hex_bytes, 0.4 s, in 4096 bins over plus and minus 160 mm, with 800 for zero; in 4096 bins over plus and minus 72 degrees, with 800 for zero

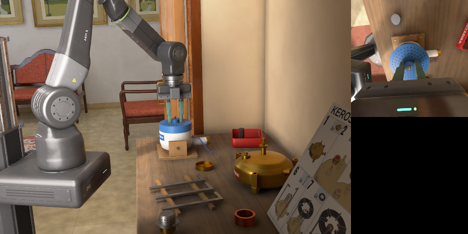R -15 354 1390, 0 100 0, 100 0 8, 27. Base. Camera 1325, -1 24 97, 100 4 0

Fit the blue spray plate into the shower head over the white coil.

7FF7F97FE800800800A6B800800800
